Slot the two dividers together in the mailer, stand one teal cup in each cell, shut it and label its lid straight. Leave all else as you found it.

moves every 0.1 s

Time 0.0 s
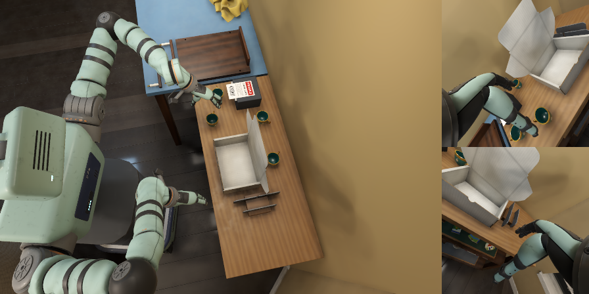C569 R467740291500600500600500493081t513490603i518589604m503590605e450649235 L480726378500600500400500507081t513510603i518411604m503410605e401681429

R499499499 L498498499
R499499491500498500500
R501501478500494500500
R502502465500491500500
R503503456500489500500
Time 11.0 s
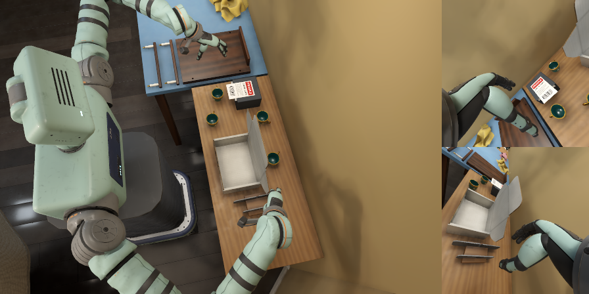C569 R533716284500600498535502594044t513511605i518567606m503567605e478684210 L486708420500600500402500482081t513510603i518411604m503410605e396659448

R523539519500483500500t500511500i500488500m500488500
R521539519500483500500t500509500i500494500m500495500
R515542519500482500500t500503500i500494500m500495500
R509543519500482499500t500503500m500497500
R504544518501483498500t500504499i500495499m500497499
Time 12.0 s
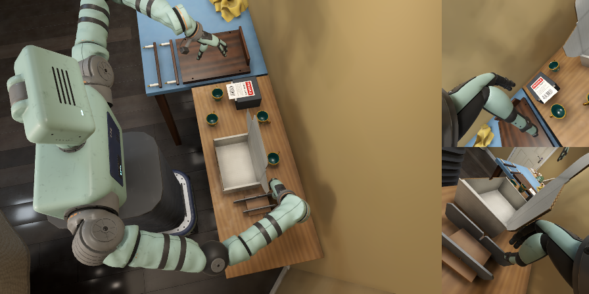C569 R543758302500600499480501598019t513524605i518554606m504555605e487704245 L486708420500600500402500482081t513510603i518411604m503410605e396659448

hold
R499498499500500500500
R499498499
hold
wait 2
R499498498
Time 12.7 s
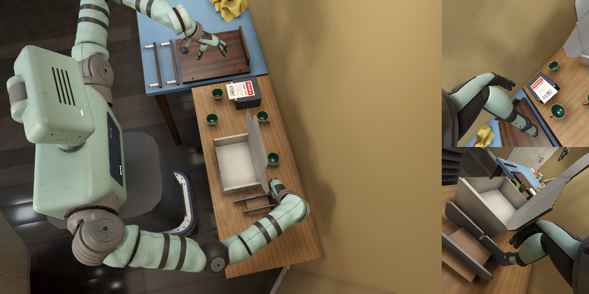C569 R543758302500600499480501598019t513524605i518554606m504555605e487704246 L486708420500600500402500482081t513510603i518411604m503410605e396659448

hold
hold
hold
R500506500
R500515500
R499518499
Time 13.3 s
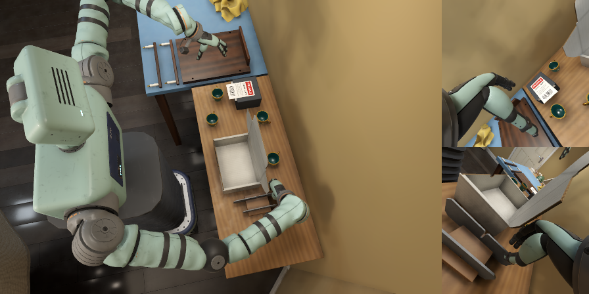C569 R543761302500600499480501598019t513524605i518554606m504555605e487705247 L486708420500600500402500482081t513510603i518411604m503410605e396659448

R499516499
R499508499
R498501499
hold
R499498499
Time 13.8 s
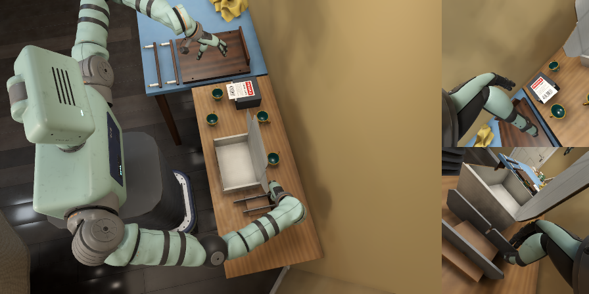C569 R543766302500600499480501598019t513524605i518554606m504555605e487707249 L486708420500600500402500482081t513510603i518411604m503410605e396659448

Rt500503500i500496500m500497500 Lt500498501i500502501m500503500
Rt500505500i500494500m500495500 Lt500495501i500505501m500505500
Rt500505500i500494500m500495500 Lm500505500
Rt500505500i500493500m500494500 Lt500494500i500505500m500505500
Rt500505500i500493500m500494500 Lt500498500i500501500m500501500
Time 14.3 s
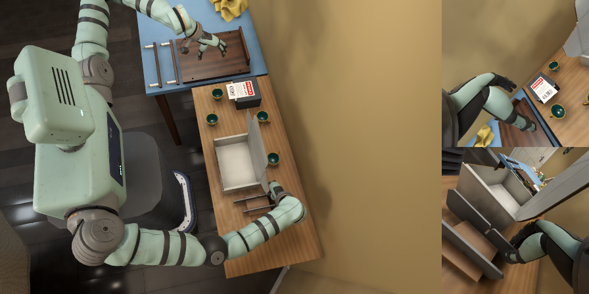C569 R543766302500600499480501598008t513529605i518548606m504550606e487707250 L486708420500600500402500482076t513505604i518417605m504416605e396659448

Rt500505500i500494500m500494500 Lt500493501i500504501m500502500
R499497499t500505500i500496499m500494500 Lt500499500i500502500m500502500
R499489498t500503499i500496499m500499499 Lt500495500i500503500
R500481496501499500500t501509496i499492497m500498498 L499499498500501500500t500491500i500505500m500503500
R501481490t501515493i499489495m500497497 L500502495500505500500t500501500i500499500m500501500
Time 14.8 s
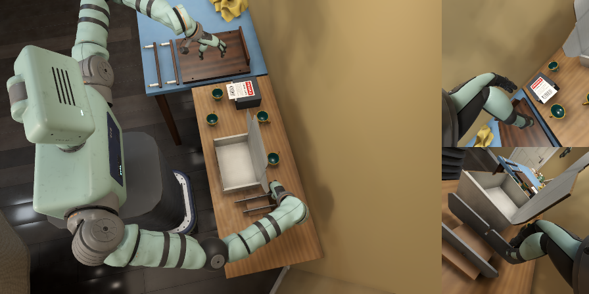C569 R543762301500600499479501598000t513532605i518544606m503544605e487706248 L486708420500600500402500483065t513498605i518421606m504419605e396659448

R502482484t502517493i498488495m500496498 L501506491500510499500
R502479484500501500500 L501510487500514499500
R501474487500502499500t502515494i499488495 L502512485499516499500
R500470491499507499500i501487495 L502513484499518499500
R500468493499512499500 L502513484499518498500t500501500
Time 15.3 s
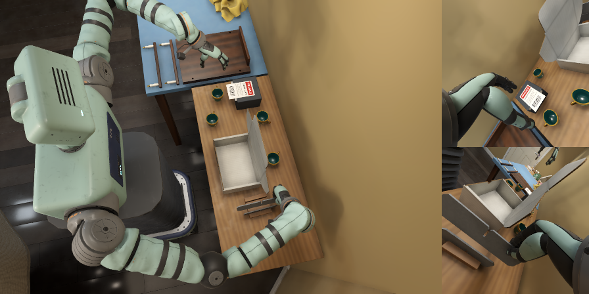C569 R545748294501600498487502599000t513533604i518543606m503545605e487701238 L488716412501600499401502513069t513501605i518419606m504419605e398667449

R501469494499516498500 L502513484499518498500
R501471494499518498500 L502513484500518499500
R500472493499518498500 L502513484500518499500
R499472493499518498500 L503513485499518499500
R497474494499518498500 L502514484499518499500
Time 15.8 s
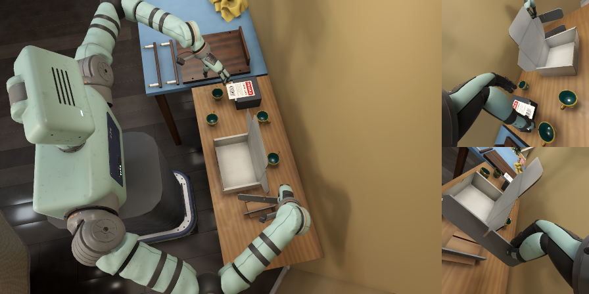C569 R545733291505600494521505598000t512533604i517543606m503544605e485695225 L490724404503600497411504546070t513502605i518419606m504419605e402678449

R494476496500517497500 L502513484499517499500
R489480498501517497500 L502513484499517499500
R484484499502518497500 L503513484500518498500
R476490501503518497500 L502513485500518498500
R470496504505517497500 L502513485499518499500
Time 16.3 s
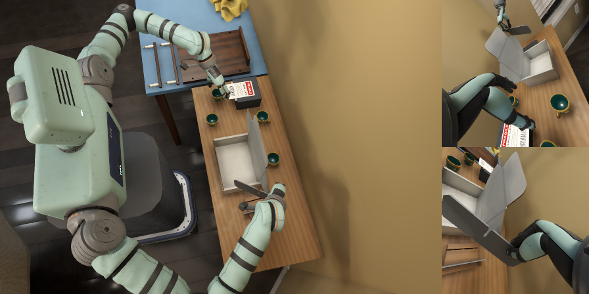C569 R537725291509599495553499585000t512533604i517543606m503544605e480690215 L491732395504600494432507573070t513502605i518419606m504419605e408690447

R468502509505517498500 L502513484499518499500
R469507514505517499500 L503513484500518499500
R473511518504518500500 L503513485500517499500
R478514520503518501500 L503513486500517499500
R482515523502518502500 L502510489500514499500
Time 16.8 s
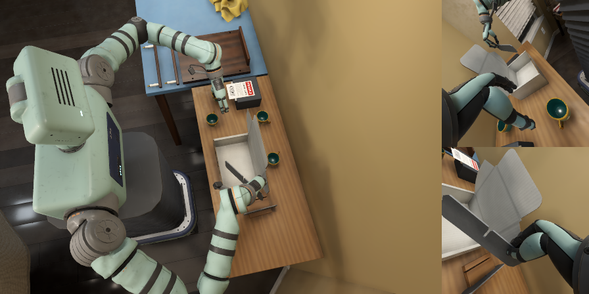C569 R523730299510599499576493565000t512533604i517543606m503544605e478696214 L493740388503600492458508590070t513502605i518419606m504419605e418699442

R484516524502518503500 L501506492499509499500
R485517525502518503500 L499502496
R486518525501518503500 L498499498500501500500
R487518525501518504500
R488517524501517504500
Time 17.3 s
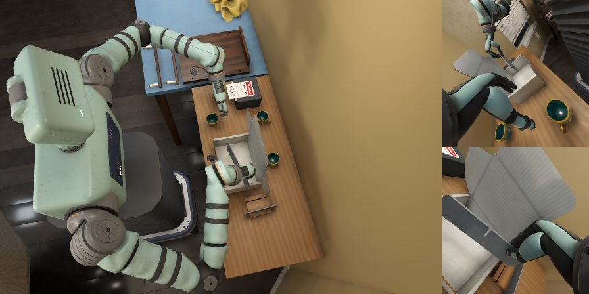C569 R515741315503600499595498532000t512533604i517543606m503544605e482708232 L493742385503600491466509594070t513502605i518419606m504419605e420701440

R490514520501514503500
R492510514501510502500
R495505507501506501500
hold
hold
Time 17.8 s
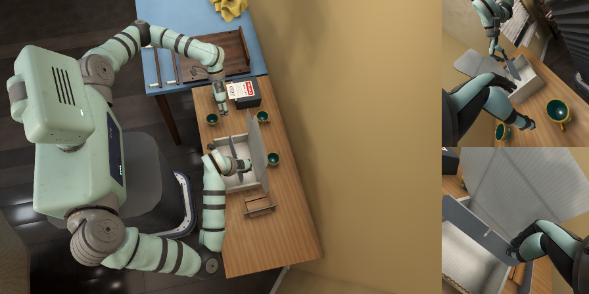C569 R513745320500600500598500519000t512533604i517543606m503544605e481713242 L493742385503600491466509594070t513502605i518419606m504419605e420701440

Rt501514495
hold
hold
hold
L499497499
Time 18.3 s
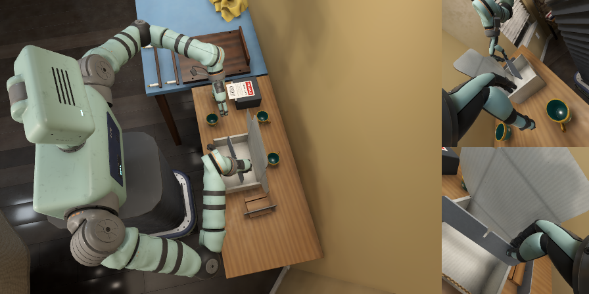C569 R513745320500600500598500519000t512533604i517542606m503545605e481713242 L493742385503600491466509594070t513502605i518419606m504419605e420701440

hold
hold
hold
R499500499503503497500
R499503499506506494500
R498506499507506493500
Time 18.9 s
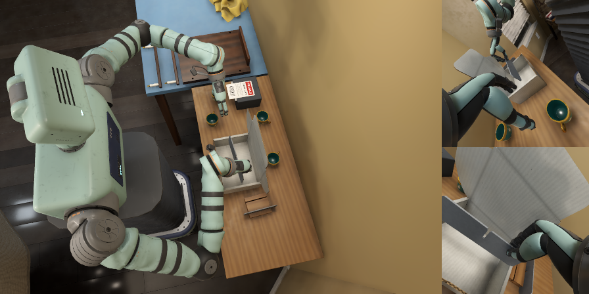C569 R513746320503600503599496516000t512533604i517542606m503545605e480715241 L493741385503600491466509594070t513502605i518419606m504419605e420701440

R498510499506505494500 L500500497
R499517499504503496500e494506497 L505505487
R499524499e496505498 L510510476
R500526499e496505500 L514514468501500500500
R500525499e495506501 L515517465
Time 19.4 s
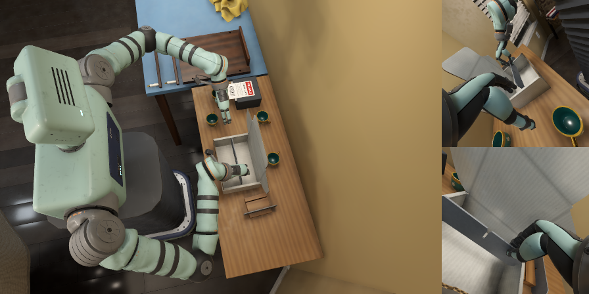C569 R513757320511599509599488509000t512533604i517542606m503545605e476719239 L497746376502600492466509594070t513502605i518419606m504419605e426706435

R499520499t503515494e496505501 L512516469
R498516499500500500500e497503501 L507516477
R499512499 L504516483
R499509499 L502517486
L501518488
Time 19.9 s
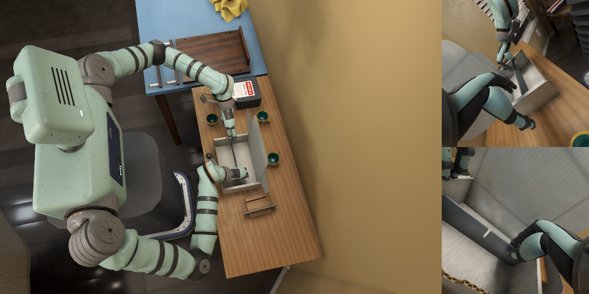C569 R513767320511599509599488509000t512533604i517543606m503545605e474721240 L502757364502600492466508594070t513502605i518419606m504419605e432713427

R499500499 L501516489
L501509494
hold
hold
hold
L499500499
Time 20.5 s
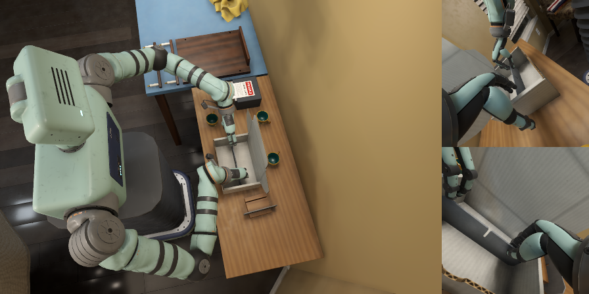C569 R513767320511599509599488509000t512533604i517543606m503545605e474721240 L502761361503600492466508594070t513502605i518419606m504419605e433716424

L500502499
L500503500500501500500
L499504500
L499504500
L499503500
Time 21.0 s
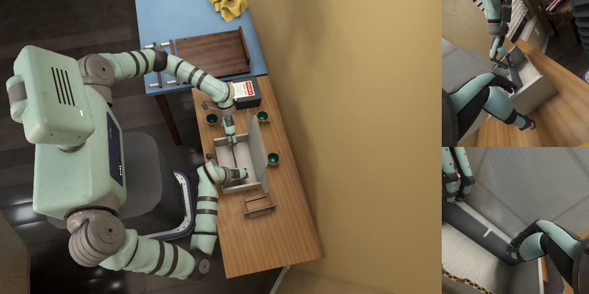C569 R513767320511599509599488509000t512533604i517543606m503545605e474721240 L503764362503600492467508594070t513502605i518419606m504419605e433717423

L499503499
L499504499
L499504500
L499504500
L499504499
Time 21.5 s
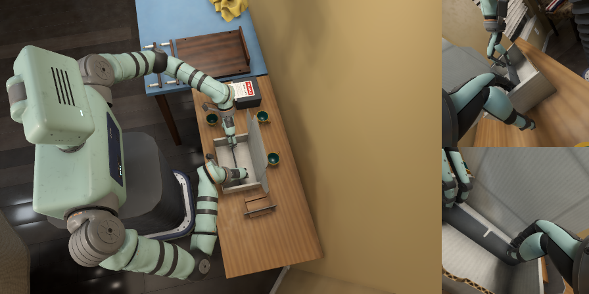C569 R513767320511599509599488509000t512533604i517543606m503545605e474721240 L503767362503600492467508594070t513502605i518419606m503419605e432718422

L499504499
L499504499
L499503499
L499503500
L499504500
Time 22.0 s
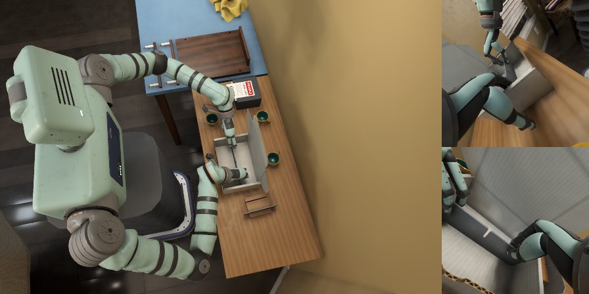C569 R513767320511599509599488509000t512533604i517542606m503545605e474721240 L502770362503600492467508594070t513502605i518419606m503419605e432720421

L499503499
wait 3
R499498500t501508498i500494498m500498499
Rt500499500i500501500m500499500
R499497500m500501500
Rt500499500i500502501m500502500
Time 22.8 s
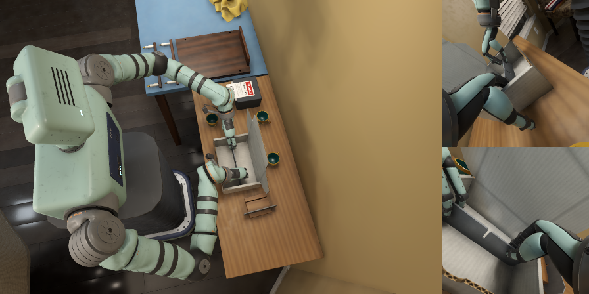C569 R513767320511599509599488509001t512530605i517543606m503545605e474721240 L502771361503600492467508594070t513502605i518419606m503419605e432720421

R499497499t500499500m500503500
R499495499t500498499i500506501m500504500
R500487499t501492500i500514500m500508500
R500477499t501492500i500513499
R500472498500498500500t501495500i501510499e508490497
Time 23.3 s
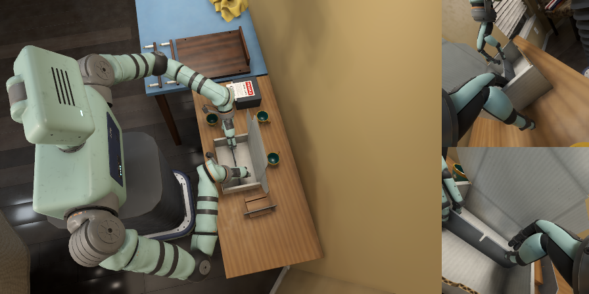C569 R513761320511599509599488509016t512524604i517552606m503553605e475720239 L502771361503600492467508594070t513502605i518419606m503419605e432720421

R500471497500496501500t501500500i501503499e510486494
R502477493499491503500t500501500
R504486488498486504500i500498500
R504492486499483504500i500499500
R504496486499482505500
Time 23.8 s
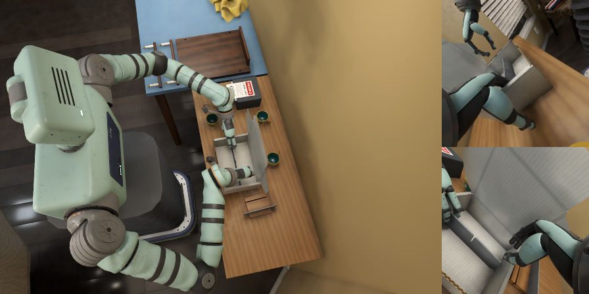C569 R514752316504600509595494529019t512524604i518555605m503554605e479711230 L502771361503600492467508594070t513502605i518419606m503419605e432720421

R504496486499483505500
R504497487499483504500
R504498488498482503500
R504497488498482503500
R503498488498483503500
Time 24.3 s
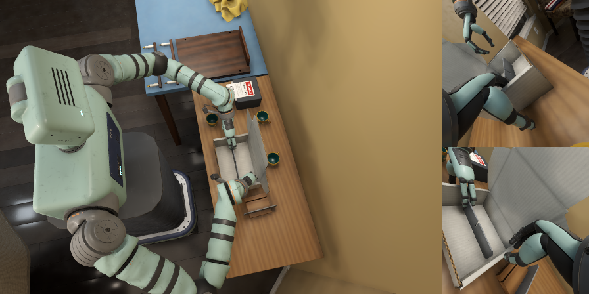C569 R516751309495600506582501557019t512524604i518555605m503554605e480700221 L502771361503600492467508594070t513502605i518419606m503419605e432720421

R503499488498483502500
R502499489498482501500
R502498490498482501500
R502498491498482500500
R501500491498482499500
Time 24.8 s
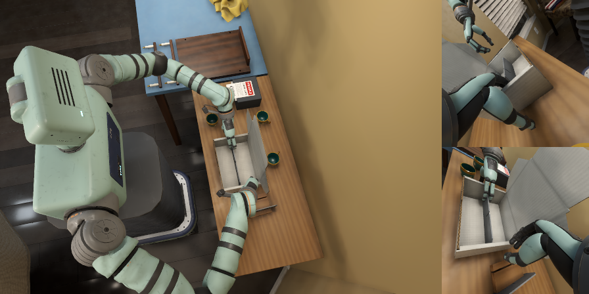C569 R518751303491600499556506583019t512524604i518555605m503554605e480693217 L502771361503600492467508594070t513502605i518419606m503419605e432720421

R501500491498482499500
R501500491499482499500
R501501491499482498500
R502502490499482498500
R504502489500482498500
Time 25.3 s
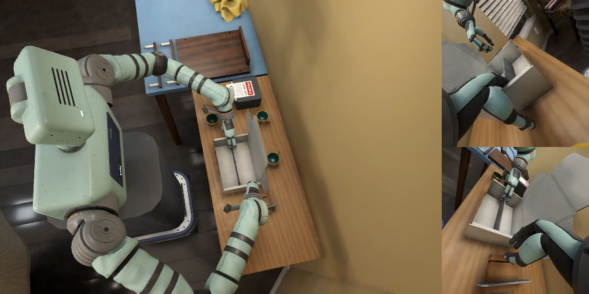C569 R519752297494600494525507597019t512524604i518555605m503554605e480692216 L502771361503600492467508594070t513502605i518419606m503419605e432720421

R505503488500483499500
R506505486501483499500
R507506485502482498500
R508507484503482499500
R509506484504483499500
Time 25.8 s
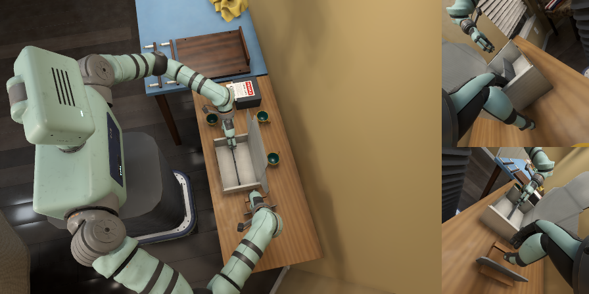C569 R524756289498600496491503600019t512524604i518555605m503554605e480696217 L502771361503600492467508594070t513502605i518419606m503419605e432720421

R507505487503486499500
R505504490502490499500
R503501495501495499500
R500499499
hold
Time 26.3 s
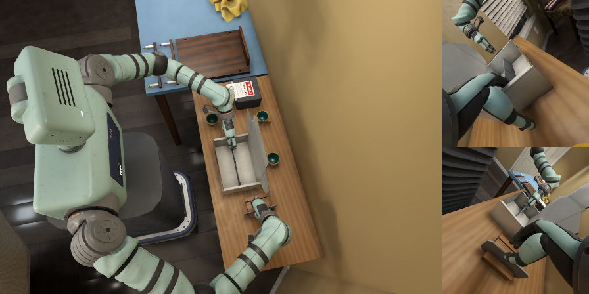C569 R526758285500600500475500597019t512524604i518555605m503554605e480698219 L502771361503600492467508594070t513502605i518419606m503419605e432720421

R499499500500500500500
R499499500
hold
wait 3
R499498501
hold
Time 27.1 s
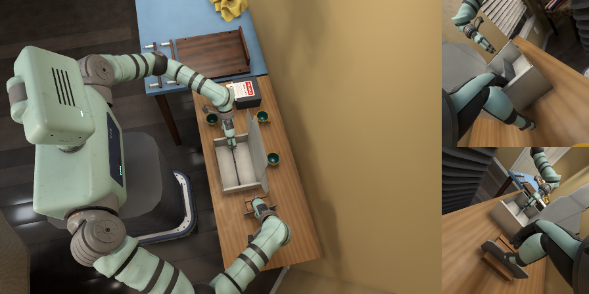C569 R526758285500600500475500597019t512524604i518555605m503554605e480698219 L502771361503600492467508594070t513502605i518419606m503419605e432720421

hold
hold
R498507499
R498515499499499499500
R498518500
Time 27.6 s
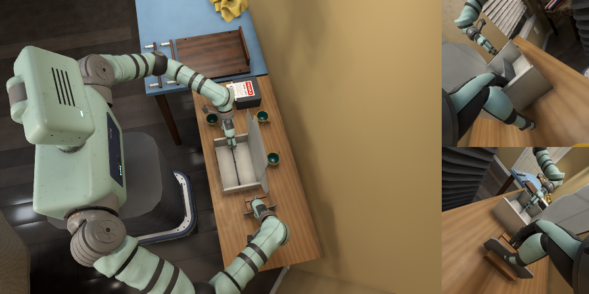C569 R526763285500600500474500597019t512524604i518555605m503554605e479700220 L502771361503600492467508594070t513502605i518419606m503419605e432720421

R498517500500500500500
R499509500
hold
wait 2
Rt500505500i500495500m500495500
hold
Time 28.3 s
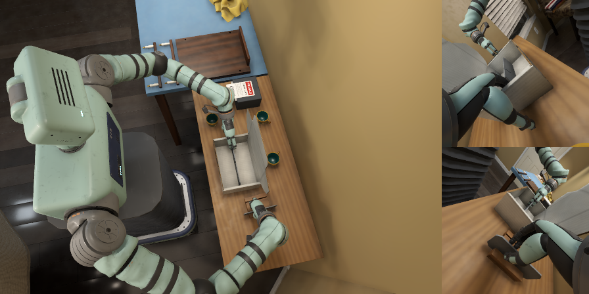C569 R526767285500600500475500597018t512524604i518555605m503554605e479703221 L502771361503600492467508594070t513502605i518419606m503419605e432720421

Rt500505500i500494500m500495500
Rt500505500i500494500m500495500
Rt500504500i500494500m500495500
Rt500504500i500494500m500494500
Rt500505500i500495500m501495500
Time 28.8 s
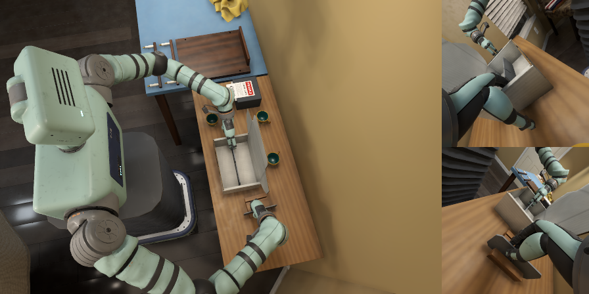C569 R526767285500600500475500597003t513531605i518546606m503546606e479703221 L502771361503600492467508594070t513502605i518419606m503419605e432720421

Rt500501499i500497499m501499499
Rt501508497i499495497m501498498
Rt502514494i499492496m500497497
Rt502517493i499490495m500495497
Rm500495498
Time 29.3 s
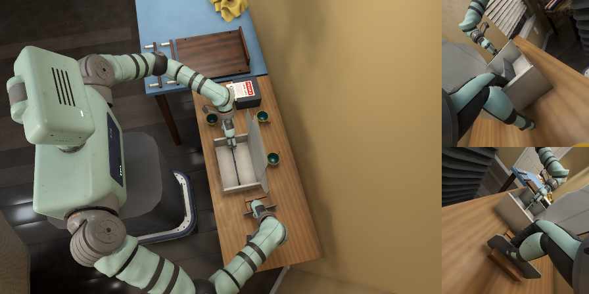C569 R526767285500600500475500597000t513533604i518544605m504544605e479703221 L502771361503600492467508594070t513502605i518419606m503419605e432720421

R499491500t502515494
R499479500e504487495
R498471500
R495468500501501500500
R487468502503502500500
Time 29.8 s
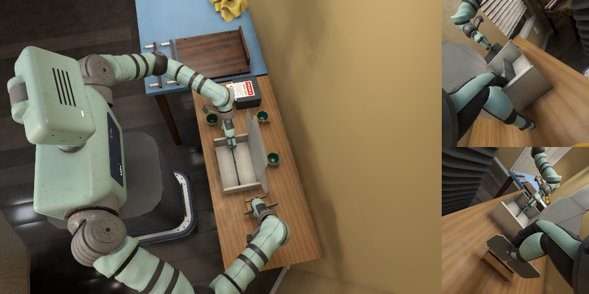C569 R525756285500600500475500597000t513533604i518543605m504544605e480696217 L502771361503600492467508594070t513502605i518419606m503419605e432720421

R476471503504504499500
R466475508505506499500 L499498500
R459479517505506499500
R463485528503503498500
R472491540499499498500
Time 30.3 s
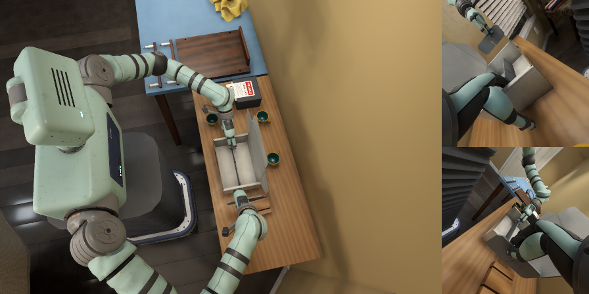C569 R508744293504600507484494598000t513533604i518543605m504544605e474691208 L502771361503600492467508594070t513502605i518419606m503419605e432720421

R482497549497497499500
R490502553497497500500
R495506553497498501500
R497508552498500502500
R498507546499501503500
